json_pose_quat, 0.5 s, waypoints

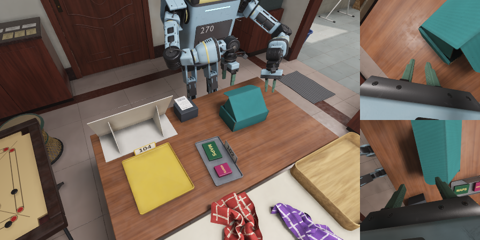R 432 -90 223, 12 1 -99, 99 -2 12, 76. L 540 151 147, 38 -11 -92, -78 -58 -25, 28. Base. Camera 1210 -723 916, -63 26 -73, 40 92 -2
{"right": {"position": [0.432, -0.090, 0.223], "rotation": [0.038, 0.712, 0.700, 0.044], "gripper": 0.076}, "left": {"position": [0.540, 0.151, 0.147], "rotation": [0.040, -0.867, 0.457, -0.196], "gripper": 0.028}, "base": [0.000, 0.000, 0.000]}

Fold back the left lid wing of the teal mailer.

{"right": {"position": [0.433, -0.089, 0.221], "rotation": [0.036, 0.712, 0.700, 0.041]}, "left": {"position": [0.495, 0.151, 0.149], "rotation": [0.055, -0.892, 0.214, -0.394]}}
